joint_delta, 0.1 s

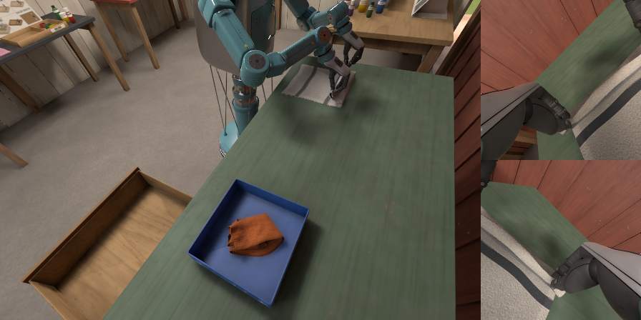R joints 62 30 -71 104 27 -82 67, 531 -108 865, 0 0 -100, 100 1 0, 0, tips 15 38 125, 21 53 126, 4 51 125. L joints 40 18 -40 106 10 -89 43, 531 117 865, 0 0 -100, -100 0 0, 0, tips 15 -36 126, 22 -52 126, 4 -52 126. Torso joints 296. Base. Camera 657 -988 1437, -39 50 -77, 85 51 -10

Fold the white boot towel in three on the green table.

R464510484518462512524500t502520492i499487495m500495497 L461517481517482524523499t502479493i497514494m500506497 B500500500
